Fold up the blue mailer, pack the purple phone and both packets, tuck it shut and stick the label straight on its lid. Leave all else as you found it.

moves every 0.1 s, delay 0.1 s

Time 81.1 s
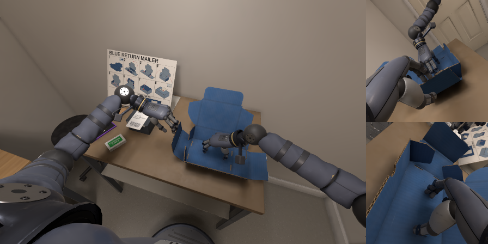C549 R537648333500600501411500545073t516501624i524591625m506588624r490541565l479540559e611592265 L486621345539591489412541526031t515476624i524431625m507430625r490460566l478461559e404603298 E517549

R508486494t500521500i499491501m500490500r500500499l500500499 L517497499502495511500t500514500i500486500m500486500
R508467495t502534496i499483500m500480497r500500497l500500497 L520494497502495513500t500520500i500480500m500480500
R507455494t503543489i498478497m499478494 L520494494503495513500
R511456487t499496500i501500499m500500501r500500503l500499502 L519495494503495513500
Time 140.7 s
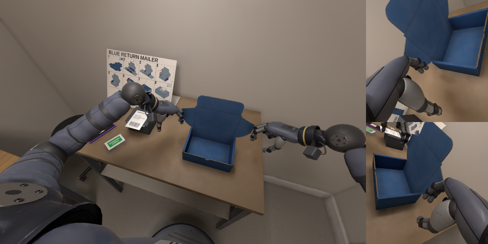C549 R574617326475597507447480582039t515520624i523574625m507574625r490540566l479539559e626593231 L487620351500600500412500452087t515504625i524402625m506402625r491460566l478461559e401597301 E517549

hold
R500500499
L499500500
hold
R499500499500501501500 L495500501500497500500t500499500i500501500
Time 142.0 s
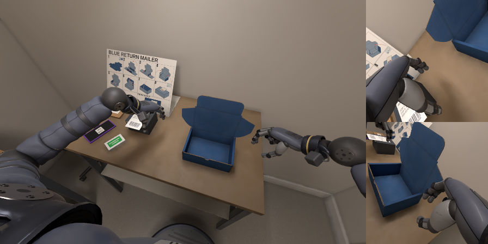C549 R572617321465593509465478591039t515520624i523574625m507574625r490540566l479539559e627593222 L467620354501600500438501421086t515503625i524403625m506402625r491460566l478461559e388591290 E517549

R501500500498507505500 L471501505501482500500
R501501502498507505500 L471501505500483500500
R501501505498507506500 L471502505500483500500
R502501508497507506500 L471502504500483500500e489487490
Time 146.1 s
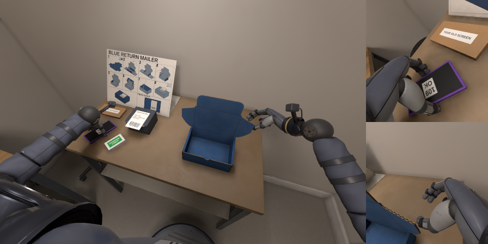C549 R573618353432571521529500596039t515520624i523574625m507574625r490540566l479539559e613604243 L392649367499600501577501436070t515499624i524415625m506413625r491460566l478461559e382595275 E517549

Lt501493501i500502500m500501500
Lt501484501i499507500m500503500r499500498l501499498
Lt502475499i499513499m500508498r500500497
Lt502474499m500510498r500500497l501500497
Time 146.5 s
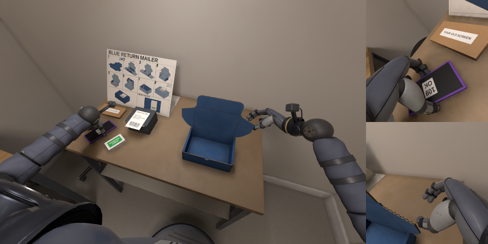C549 R573618353432571521529500596039t515520624i523574625m507574625r490540566l479539559e613604243 L392649367499600501577501436067t515497624i524416625m507415625r490459565l479461558e382594275 E517549

Lt502473498i499512499m499511498r500500497l500500498
Li499512499r500500497l500500498
Lr500500497l500500498
Lr500500497l501499498
L499502500
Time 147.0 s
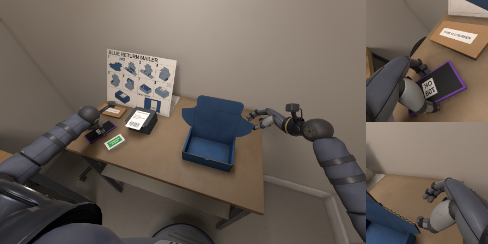C549 R573618353432571521529500596039t515520624i523574625m507574625r490540566l479539559e613604243 L392649367499600501577501436066t514497624i524416625m506416625r490460560l479460555e382594275 E517549

L499492500r500499497l500499498
L499479500e493487501
L500461500
L503450498500501500500t501474498i499513499r499499499l500499498
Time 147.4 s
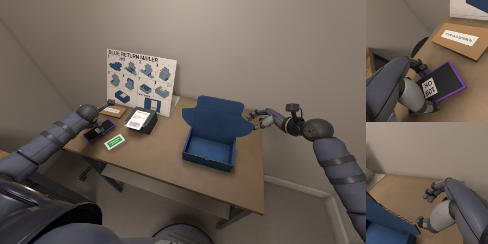C549 R573618353432571520529500596039t515520624i523574625m507574625r490540566l479539559e614604242 L392645366499600501577501436066t515496624i524416625m506416625r491459557l479459553e381592274 E517549

L514451496500504500500
L526460493500507500500
L538476490500511500500m500511498r500499499
L547490488500514500500e502500506
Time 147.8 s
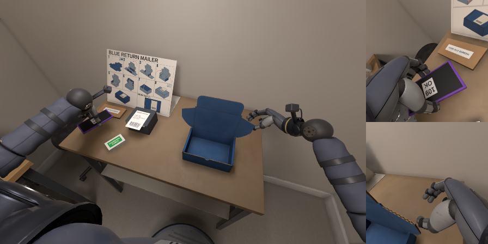C549 R573618353432571521529500596039t515520624i523574625m507574625r490540566l479539559e614604243 L398625365499600502573502432066t515496624i523416625m506416625r490458556l478458551e377585276 E517549

L551497487500514500500e505505508
L552499487499514500500
L552500487499515500500
L552500487500515499500
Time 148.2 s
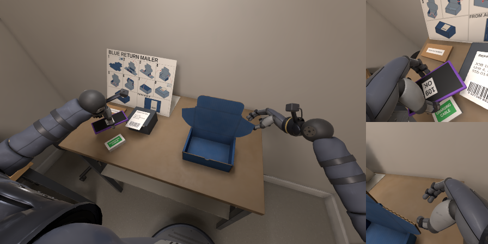C549 R573618353432571521529500596039t515520624i523574625m507574625r490540566l479539559e614604243 L420622359498600502557502418066t515496624i523416625m506416625r490457556l478458551e380587280 E517549

L552499487500515499500
L552499487500515500500
L551500487500515500500
L551500487500515499500
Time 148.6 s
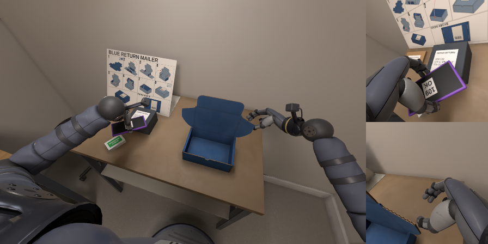C549 R573618353432571521529500596039t515520624i523574625m507574625r490540566l479539559e614604243 L443622354499600502537502407066t515496624i523416625m506416625r490457556l478458551e388595286 E517549

L551499487500514499500
L551499487500514500500e530514518
L552499487500515500500e531512518
L552499487499515500500e533513517
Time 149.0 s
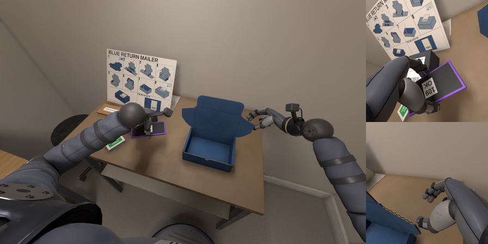C549 R573618353433571521529500596039t515520624i523574625m507574625r490540566l479539559e614604243 L466622348499600502515502401066t515496624i523416625m506416625r490457556l478458551e400603293 E517549

L551500487499515500500e535513516
L551499487500514499500e535510515
L551499487500514499500
L551499487500514500500
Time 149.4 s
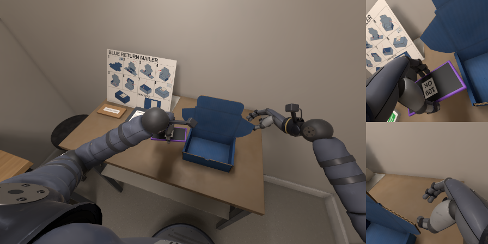C549 R573618353432571520529500596039t515520624i523574625m507574625r490540566l479539559e614604242 L489622342500600502493502400066t515496624i523416625m506416625r490457556l478458551e416608300 E517549

L552500488500513500500
L552502489500511499500
L552504491500506499500
L549508493500503499500t500474498e542502505
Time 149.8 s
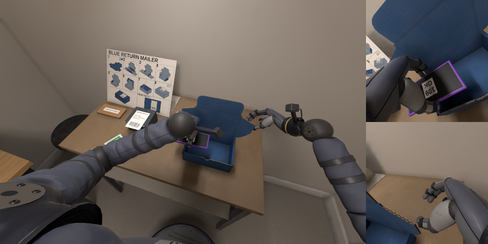C549 R573618353432571521529500596039t515520624i523574625m507574625r490540566l479539559e613604243 L513623337500600502473502404066t515496624i523416625m506416625r490457556l478458551e434611305 E517549

L536523496e524505497
L520539498e507510489
L507547498e495512485
L500545500
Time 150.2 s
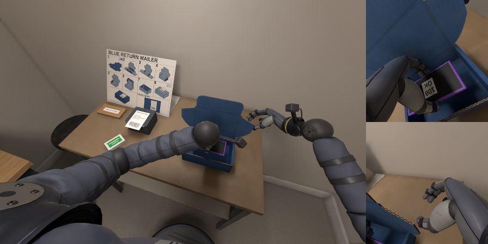C549 R573618353432571521529500596039t515520624i523574625m507574625r490540566l479539559e613604243 L529633335500600502470502404066t514496624i524416625m506416625r490457556l478458551e445614304 E517549

L498533500
L498520500
L499509500
hold
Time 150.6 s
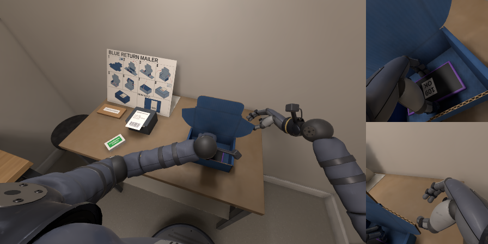C549 R573618353432571521529500596039t515520624i523574625m507574625r490540566l479539559e614604243 L529648335501600502470502404065t513496624i524416625m506416625r490457556l478458551e443617299 E517549

hold
L499502500
Lt502481500i500509500m500508499
Lt501493500i500503500m500503500
Lt500501500i500499500m500499500
Lt500502500i500498500m500498500
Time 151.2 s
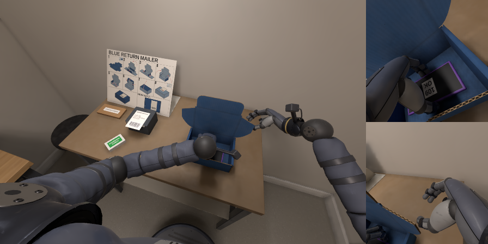C549 R573618353432571521529500596039t515520624i523574625m507574625r490540566l479539559e614604243 L530648335501600501470502404066t513496624i524416625m506415625r490457556l478458551e443617299 E517549

Lt500504500i500497500m500497500
Lt500505500i500496500m500496500
Lt501505500i500493500m500494500r500500503l500502504
Lt502505500r500501504l500501503
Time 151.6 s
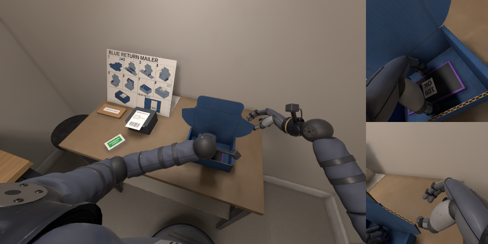C549 R573618353432571521529500596039t515520624i523574625m507574625r490540566l479539559e614604243 L530648335501600502471502404074t513500624i524411625m506410625r490457556l478458551e443617299 E517549

Li500497500r500502507l501502506
R500500500 Lt503503500r500501504l500500503
Lr500500504l500500503
Lr500500502l500500502
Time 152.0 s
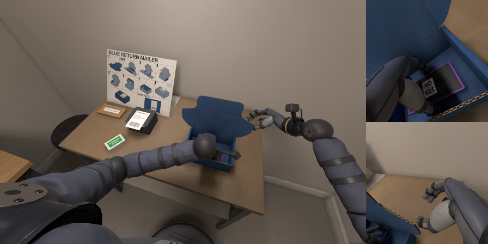C549 R573618353432571521529500596039t515520624i523574625m507574625r490540566l479539559e614604243 L530648335501600502470502404082t515503624i524407625m506407625r490459563l478460557e443617299 E517549

Lt501498500r500501503l501501503
L499498499t501499500i500501500m500501500r500500502l501500501
L499479499i500499500m500499500r500500502l501500501
L499458500t500503500i500495500m500495500r500500501
L496450500t500504500i500493500m500493500e508487517
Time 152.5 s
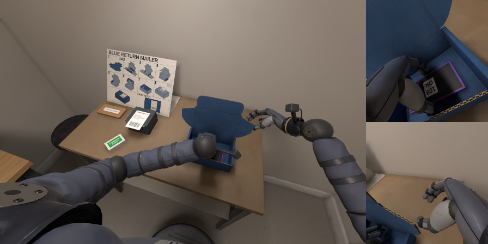C549 R573618353432571521529500596039t515520624i523574625m507574625r490540566l479539559e614604243 L529644335501600502471502404080t515502624i524407625m506407625r490459566l479460559e443617300 E517549

L489453501t500504500i500494500m500494500e502486517
L472467503t500502500e484490510
L457481505e465493503
L450491507500501501500
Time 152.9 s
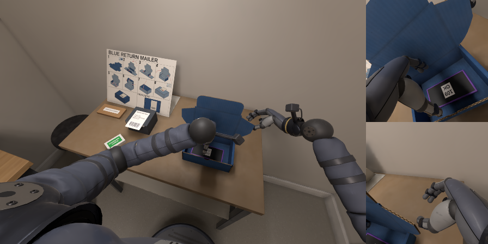C549 R573618353432571521529500596039t515520624i523574625m507574625r490540566l479539559e613604243 L523625336501600502471502404093t515507624i524399625m506400625r490460566l479461559e442612306 E517549

L449495509500503500500
L449498510499505500500
L450500512500506501500
L451501513500506500500
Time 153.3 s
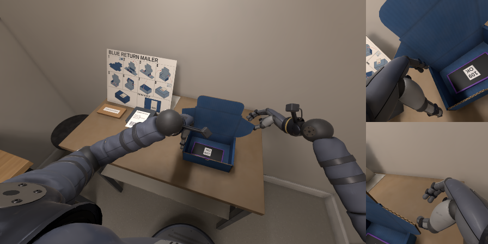C549 R573618353432571521529500596039t515520624i523574625m507574625r490540566l479539559e614604243 L501622339501600502466502406093t515507624i524399626m506400625r490460566l479461559e420608303 E517549

L451501514500505500500
L452501518500503500500e451469482
L454501522
L456500526
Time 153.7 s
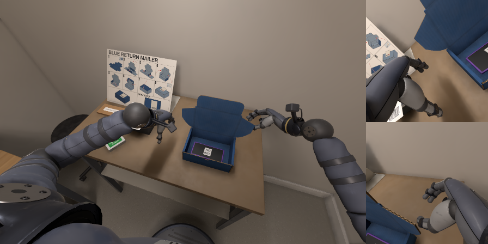C549 R573618353432571521529500596039t515520624i523574625m507574625r490540566l479539559e614604243 L479623346501600502459502409093t515507624i524399626m506400625r490460566l479461559e396597295 E517549

L457500528500499500500
L457500529500498500500
L458500529500498500500
L458500530500498500500
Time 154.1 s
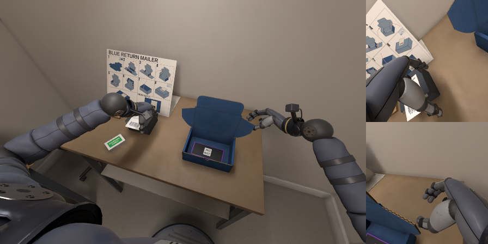C549 R573618353432571521529500596039t515520624i523574625m507574625r490540566l479539559e614604243 L460623358501600502460502408093t515507624i524399626m506400625r490460566l479461559e383585289 E517549

L458500530500498500500
L458499529500498500500
L458500529501498501500
L458500530501498501500
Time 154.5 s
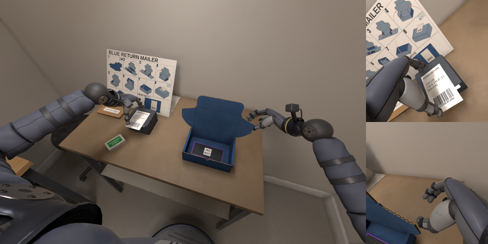C549 R573618353432571521529500596039t515520624i523574625m507574625r490540566l479539559e614604243 L441623371501600501463501407093t515507624i524399626m506400625r490460566l479461559e379577287 E517549

L458500530500498500500
L458500529500497500500
L459500529
L459500529501498500500
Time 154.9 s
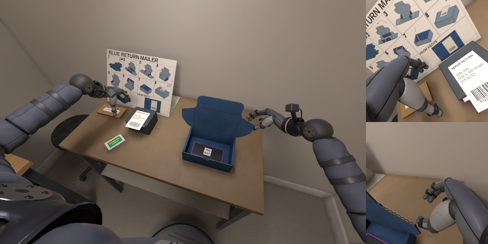C549 R573618353432571521529500596039t515520624i523574625m507574625r490540566l479539559e614604243 L422623385501600501466502406093t515507624i524399626m506400625r490460566l479461559e380577289 E517549

L458501529501498500500
L460509528500498501500
L465519525500498501500
L476533517
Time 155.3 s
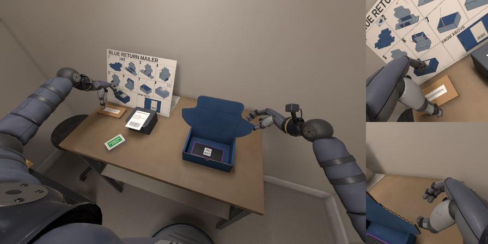C549 R573618353432571521529500596039t515520624i523574625m507574625r490540566l479539559e614604243 L403624397501600501469502405093t515507624i524399626m506400625r490460566l479461559e385580296 E517549

L488541509
L495529503
hold
hold
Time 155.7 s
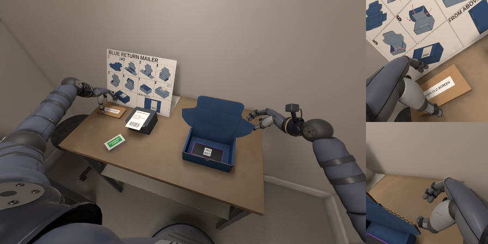C549 R573618353432571521529500596039t515520624i523574625m507574625r490540566l479539559e614604242 L397639402501600501469502405093t515507624i524399626m506400625r490460566l479461559e392585301 E517549

hold
hold
hold
L500514500
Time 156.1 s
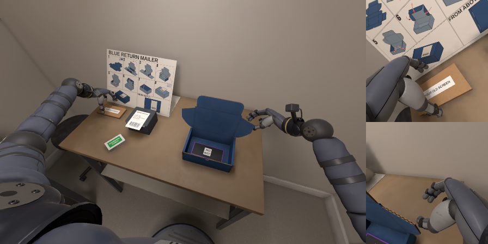C549 R573618353432571521529500596039t515520624i523574625m507574625r490540566l479539559e614604243 L396639402500600502470502405093t515507624i524399626m506400625r490460566l479461559e392585301 E517549

L500526500
L500525501
L500517501
L500508500
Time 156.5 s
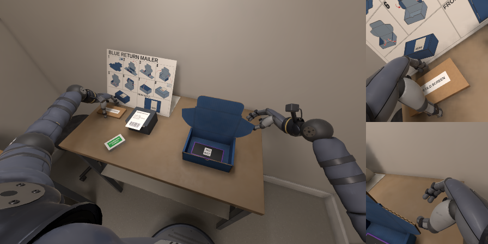C549 R573618353432571521529500596039t515520624i523574625m507574625r490540566l479539559e614604242 L396648402501600502470502405093t515507624i524399626m506400625r490460566l479461559e395588302 E517549

hold
hold
Lt500491500i500508500m500508500
Lt500488500i500512500m500512500
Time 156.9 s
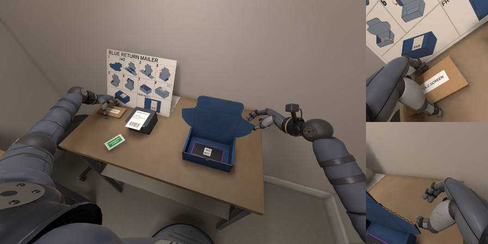C549 R573618353432571521529500596039t515520624i523574625m507574625r490540566l479539559e614604243 L396649402501600502470502405092t515507624i524400626m506400625r490460566l479461559e396589302 E517549

Lt500489500i500510500m500512500
Lt500488500i500510500m500512500
Lt500496500i500501500m500501500
Lt500486500i499504500m500504499r500500498l500500499
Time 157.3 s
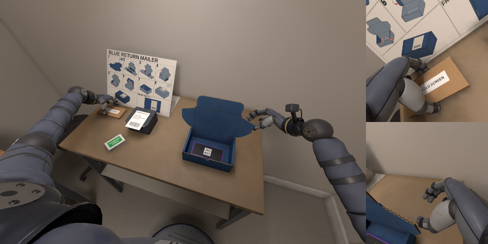C549 R573618353432571521529500596039t515520624i523574625m507574625r490540566l479539559e614604243 L396649402500600502470502405072t515498624i524411626m506412626r490460566l479461559e396589302 E517549

Lt501477500i499507500m500508499r500500497l500500497
Lt501474499i499510500m500511498
Lt501474499i499512500m500513499r500500497l501500497
Lt501475498r500500497
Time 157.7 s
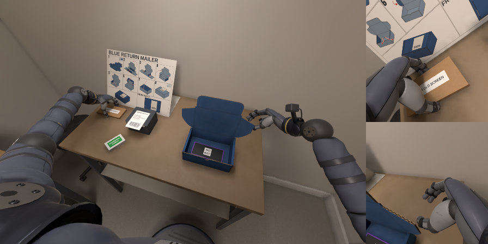C549 R573618353432571521529500596039t515520624i523574625m507574625r490540566l479539559e614604243 L396649402500600501470502405070t515496624i524411626m507411625r490460563l479461557e396589302 E517549

Ll501499498
Lr500500497l500500498
hold
L500495500m499512498r500499497l500500498
L500485500
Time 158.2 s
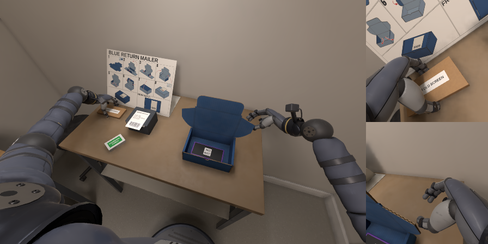C549 R573618353432571521529500596039t515520624i523574625m507574625r490540566l479539559e614604243 L396649402500600501470501405070t515496624i524411626m507411626r490460560l479460554e396589302 E517549

L500469500
L501455500r499499498l500499499
L506451495
L515455488500501500500
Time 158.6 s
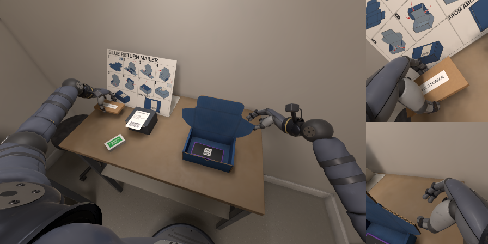C549 R573618353432571520529500596039t515520624i523574625m507574625r490540566l479539559e614604243 L396636402500600502470502405070t515496624i523411626m506411625r490459557l479460552e392585300 E517549

L526468481i500512500r500499499l500499499e480485484
L536484475500502499500e481488481
L542496471e484492482
L544500470499502500500
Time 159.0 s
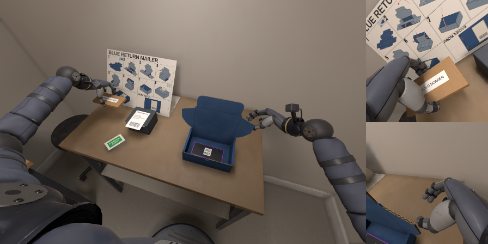C549 R573618353432571520529500596039t515520624i523574625m507574625r490540566l479539559e614604243 L407622395500600502468502405070t515496624i524411626m506411625r490458556l478458551e383579293 E517549

L544501469499502500500
L543501469500502499500
L543500470500502499500
L543500470499502499500
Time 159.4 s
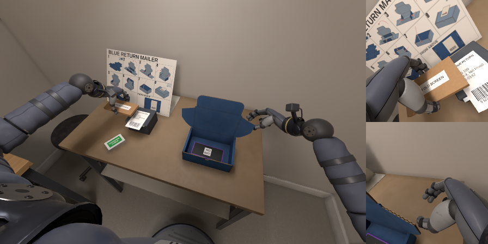C549 R573618353432571520529500596039t515520624i523574625m507574625r490540566l479539559e614604243 L426622381500600502466502406070t515496624i524411626m506411625r490458556l478458551e379576288 E517549

L543501470499503500500
L543501470
L543500470500502500500
L543500470500502499500
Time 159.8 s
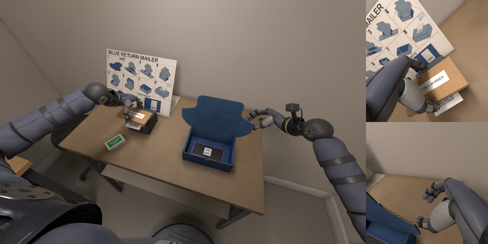C549 R573618353432571520529500596039t515520624i523574625m507574625r490540566l479539559e614604243 L446622368500600502463502407070t515496624i524411626m506411625r490458556l478458551e380579287 E517549

L543500470500502499500
L543500470499502500500
L544500471499502500500
L545500472
